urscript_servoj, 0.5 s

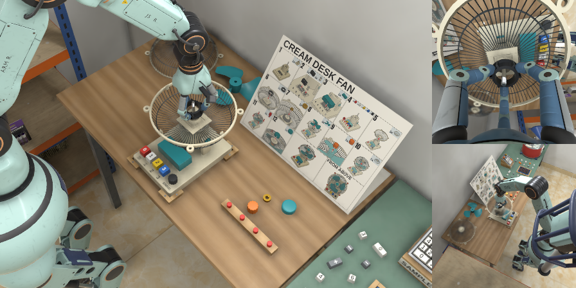R joints 18 23 108 4 42 -162, 434 -148 186, 0 0 -100, -78 63 0, 42, tips 0 -26 146, 27 15 147, -25 15 146. Torso joints 278. Base. Camera -75 -794 1168, 39 43 -81, 74 -67 0
servoj([0.3208, 0.3990, 1.8789, 0.0625, 0.7345, -2.8276])
rq_move(180)
set_thumb([0.000, -0.026, 0.146])
set_index([0.027, 0.015, 0.147])
set_middle([-0.025, 0.015, 0.146])
set_torso([0.278])
set_base([0.000, 0.000, 0.0000])

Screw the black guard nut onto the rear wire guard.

servoj([0.3207, 0.4152, 1.8852, 0.0667, 0.7082, -2.8308])
rq_move(207)
set_thumb([0.000, -0.008, 0.138])
set_index([-0.002, -0.001, 0.130])
set_middle([0.001, 0.002, 0.133])
